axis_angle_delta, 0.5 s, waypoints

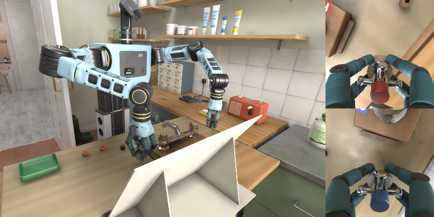R 505 -302 72, -1 1 -100, 99 10 -1, 18, tips 19 -17 129, 19 18 130, -19 18 130, -19 -18 130. L 570 127 73, 0 0 -100, -36 93 0, 20, tips 19 18 130, 19 -18 130, -19 -17 130, -19 18 130. Base. Camera 914 -685 446, -60 72 -34, 76 65 5

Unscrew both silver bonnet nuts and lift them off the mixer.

right position: -0.1 -1.5 -3.5; rotation: -0.13 -0.05 -0.99 3.0; gripper: 0.4; thumb: -0.1 1.3 -0.5; index: 0.2 -2.6 -1.3; middle: 0.2 -2.4 -1.1; ring: 0.2 2.7 -1.4
left position: 0.4 2.0 -3.7; rotation: 0.78 -0.56 0.28 0.2; gripper: 0.5; thumb: -0.1 -1.6 -0.6; index: 0.2 2.6 -1.2; middle: 0.2 2.5 -1.2; ring: 0.2 -2.6 -1.2
base: 0.0 0.0 0.0
